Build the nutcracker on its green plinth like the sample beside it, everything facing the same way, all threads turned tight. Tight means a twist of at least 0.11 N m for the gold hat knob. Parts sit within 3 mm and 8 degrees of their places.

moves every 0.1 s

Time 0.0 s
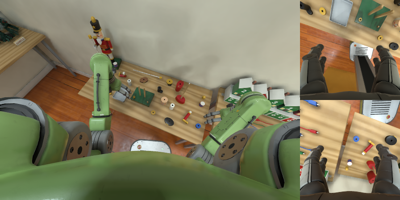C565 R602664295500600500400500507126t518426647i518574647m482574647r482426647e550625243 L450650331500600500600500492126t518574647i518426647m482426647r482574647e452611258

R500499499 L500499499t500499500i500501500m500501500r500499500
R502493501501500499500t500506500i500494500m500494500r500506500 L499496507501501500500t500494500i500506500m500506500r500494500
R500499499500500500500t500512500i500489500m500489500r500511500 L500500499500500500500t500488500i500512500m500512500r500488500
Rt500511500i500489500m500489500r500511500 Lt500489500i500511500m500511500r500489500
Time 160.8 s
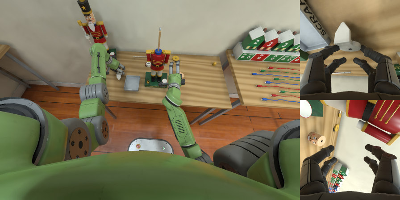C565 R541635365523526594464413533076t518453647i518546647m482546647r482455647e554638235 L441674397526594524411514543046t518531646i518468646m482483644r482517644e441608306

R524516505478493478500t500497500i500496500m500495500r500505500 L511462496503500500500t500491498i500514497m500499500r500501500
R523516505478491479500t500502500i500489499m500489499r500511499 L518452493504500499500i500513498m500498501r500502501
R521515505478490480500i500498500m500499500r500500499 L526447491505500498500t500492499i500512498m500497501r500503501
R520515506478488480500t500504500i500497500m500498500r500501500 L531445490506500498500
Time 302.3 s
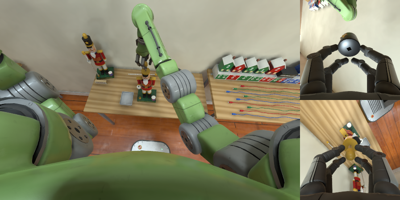C565 R493628370500600500429500430023t518480646i518520647m482520647r482480647e524582302 L450515339566530569425520563052t518531647i518464647m482489642r482511642e414572289

R501499498501559500500e500498500 Li503520496
R501499498500559500500e500500500 Li503520496
R501499498500560501500e500500501 Li503520496
R501500498500560501500e500501501 Li503520496
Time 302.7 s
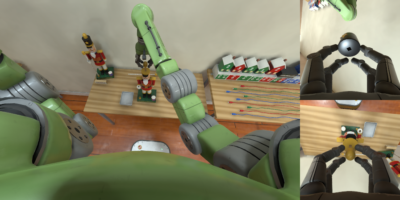C565 R493628370500600500400500508023t518480646i518520647m482520647r482480647e525582301 L450515339566530569425520563052t518531647i518464647m482489642r482511642e414572289

R501499498500559500500e500500502 Li503520496
R501499499500559500500e499500502 Li503520496
R501499499500560500500e499500501 Li503520496
R502499499500560500500e500500501 Li503520496
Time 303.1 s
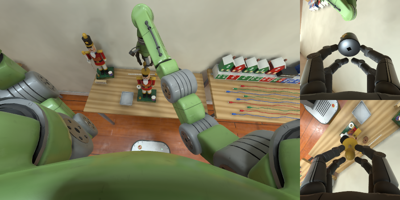C565 R493628370500600500441500580023t518480646i518520647m482520647r482480647e524582301 L450515339566530569425520563052t518531647i518464647m482489642r482511642e414572289

R502499498500559500500e500499501 Li503520496
R501499498500559500500e500500501 Li503520496
R501499498500560500500e499500500 Li503520496
R501499498500560500500t500502500i500497500m500497500r500503500e500500501 Li503520496
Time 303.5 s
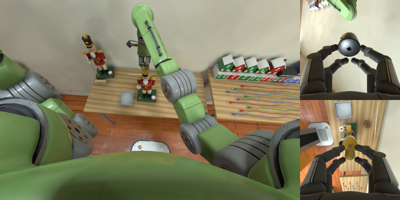C565 R493628370500600500511500599023t518480646i518520647m482520647r482480647e524582301 L450515339566530569425520563052t518531647i518464647m482489642r482511642e414572289

R501499499500559500500t500505500i500495500m500495500r500505500e500500500 Li503520496
R501500499501560500500i500495500r500505500e500501500 Li503520496
R502499499501559500500t500505500i500495500m500495500r500506500e500499500 Li503520496
R501499498500556500500t500505500i500495500m500495500r500506500e500498502 Li503520496
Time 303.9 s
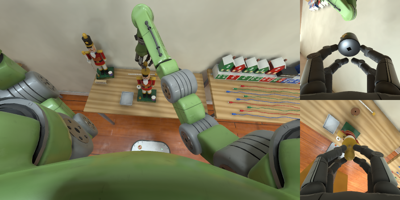C565 R493628370500600500588500547013t518486646i518515647m482515647r482485647e525582301 L450515339566530569425520563052t518531647i518464647m482489642r482511642e414572289

R501499498500536500500t500505500i500495500m500495500r500506500 Li503520496
R501500498500514500500t500505500i500495500m500495500r500506500 Li503520496
Rt500505500i500495500m500495500r500506500 Li503520496
Rt500505500i500495500m500495500r500505500 Li503520496
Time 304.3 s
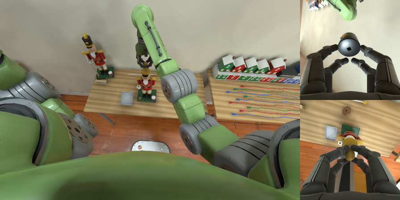C565 R493628370500600500599500517001t518492647i518509647m482509647r482492647e525581301 L450515339566530569425520563052t518531647i518464647m482489642r482511642e414572289

Rt500504500i500495500m500495500 Li503520496
R502499498500496500500t500506497i500490496m500490496r500511495 Li503520496
R502499498500476500500t500513493i500481490m500481490r500521489 Li503520496
R501499499500454500500t500518490i500474485m500474485r500527484 Li503520496
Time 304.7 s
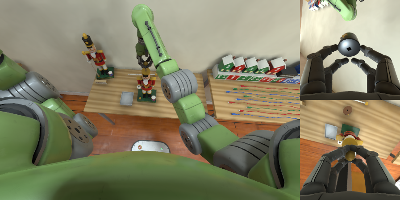C565 R493628370500600500597500522000t519495646i518506647m482506647r482494647e525582301 L450515339566530569425520563052t518531647i518464647m482489642r482511642e414572289

R501498499500443501500i500478487m500478487r500523486 Li503520496
R501498498500440501500 Li503520496
R501498498500440500500 Li503520496
R501498498501441500500 Li503520496
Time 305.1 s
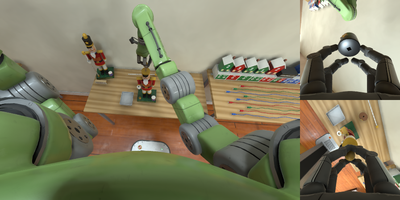C565 R493628370500600500542500591000t519497645i518504646m482503645r482497646e524585302 L450515339566530569425520563052t518531647i518464647m482489642r482511642e414572289

R501498498500441500500e499503503 Li503520496
R502498498500441500500e499498502 Li503520496
R502498499500440500500 Li503520496
R501498499500440500500 Li503520496
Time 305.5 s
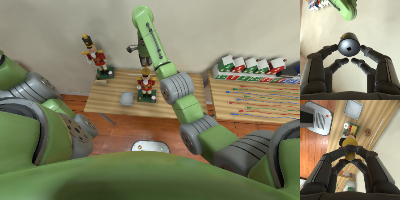C565 R493629370500600500458500591000t519497645i518504646m482503645r482497646e524588302 L450516339566530569425520563052t518531647i518464647m482489642r482511642e414573289

R501498498500441500500 Li503520496
R501498498500440500500 Li503520496
R502498498500440500500 Li503520496
R501498498500440500500 Li503520496
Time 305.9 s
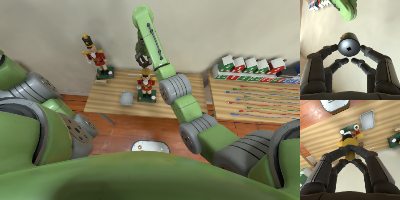C565 R493629370500600500404500527000t519497645i518504646m482503645r482497646e524591303 L450516339566530569425520563052t518531647i518464647m482489642r482511642e414573289

R501498498500441500500 Li503520496
R501498498500441500500 Li503520496
R501498499500441500500 Li503520496
R501498499500441500500 Li503520496
